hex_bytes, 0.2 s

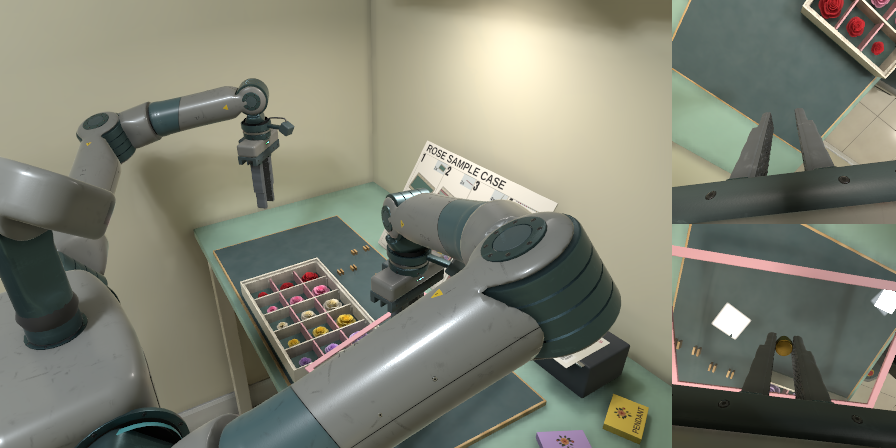R 93 623 669, 0 100 -1, -74 -1 -67, 21. L -203 558 1133, 0 100 0, -31 0 -95, 30. Base. Camera 727, -2 49 87, 100 5 0

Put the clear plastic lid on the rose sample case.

68E7FE7F78087F961CE877FC7FE802800800800C49800800800
